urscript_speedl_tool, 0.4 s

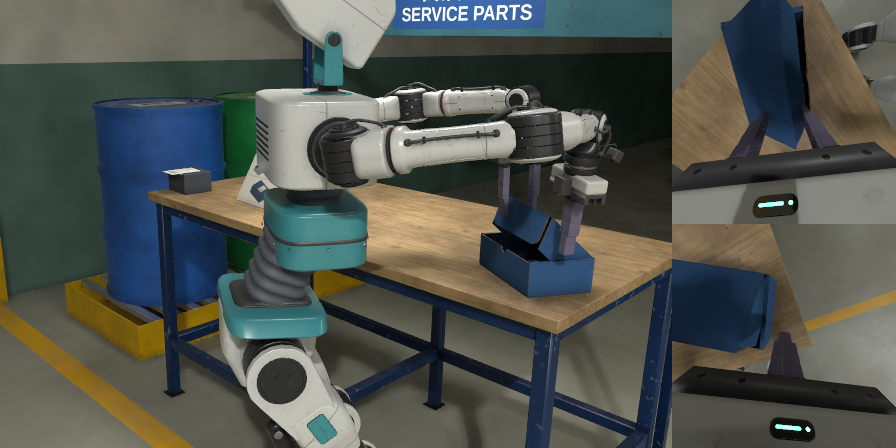R 483 417 1357, -3 99 10, 25 11 -96, 0. L 435 389 1574, 3 100 1, -97 4 -24, 61. Base. Camera 542, 0 26 96, 100 -1 0

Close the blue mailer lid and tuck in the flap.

speedl(in_tool([0.000, 0.000, 0.000, 0.00, 0.00, 0.00]), a=5) # right
rq_move(249) # right
speedl(in_tool([0.000, 0.048, 0.059, 0.68, -0.01, 0.00]), a=5) # left
rq_move(135) # left
set_base([0.000, 0.000, 0.000])
